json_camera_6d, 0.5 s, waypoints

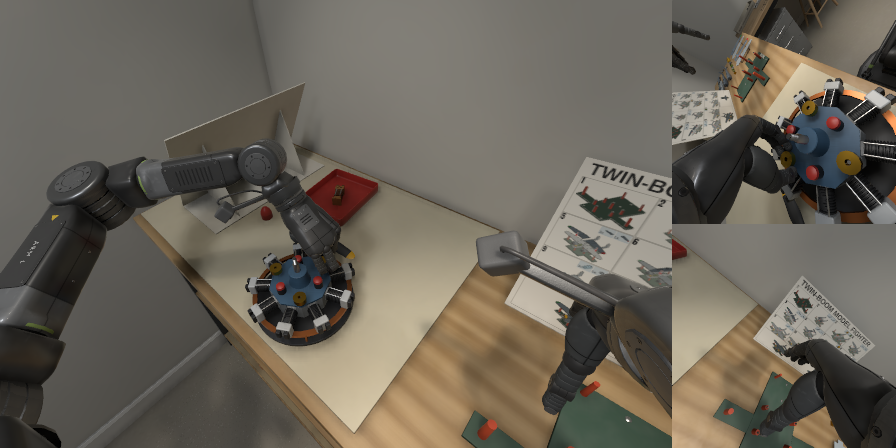R 241 131 309, 8 73 68, 67 -54 51, 96, tips 15 -12 123, 21 106 124, 4 106 125, -13 107 122, -28 104 102. L -33 73 604, 17 56 81, -63 -57 53, 22, tips 15 -27 124, 24 -64 125, 7 -64 125, -10 -43 56, -22 -42 51. Base. Camera 1398, -8 -73 -68
{"right": {"position": [0.241, 0.131, 0.309], "rotation": [-0.742, -0.414, 0.528, 0.667, -0.543, 0.511], "gripper": 0.096, "thumb": [0.015, -0.012, 0.123], "index": [0.021, 0.106, 0.124], "middle": [0.004, 0.106, 0.125], "ring": [-0.013, 0.107, 0.122], "little": [-0.028, 0.104, 0.102]}, "left": {"position": [-0.033, 0.073, 0.604], "rotation": [-0.757, 0.601, -0.257, -0.630, -0.568, 0.530], "gripper": 0.022, "thumb": [0.015, -0.027, 0.124], "index": [0.024, -0.064, 0.125], "middle": [0.007, -0.064, 0.125], "ring": [-0.010, -0.043, 0.056], "little": [-0.022, -0.042, 0.051]}, "base": [0.000, 0.000, 0.000]}

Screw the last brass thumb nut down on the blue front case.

{"right": {"position": [0.240, 0.131, 0.309], "rotation": [-0.742, -0.414, 0.528, 0.667, -0.543, 0.511], "gripper": 0.096, "thumb": [0.015, -0.012, 0.123], "index": [0.021, 0.106, 0.124], "middle": [0.004, 0.106, 0.125], "ring": [-0.013, 0.107, 0.122], "little": [-0.028, 0.104, 0.102]}, "left": {"position": [-0.032, 0.072, 0.603], "rotation": [0.043, 0.815, -0.578, -0.998, 0.014, -0.054], "gripper": 0.026, "thumb": [0.015, -0.026, 0.124], "index": [0.024, -0.067, 0.125], "middle": [0.007, -0.067, 0.125], "ring": [-0.011, -0.043, 0.056], "little": [-0.021, -0.042, 0.051]}, "base": [0.000, 0.000, 0.000]}
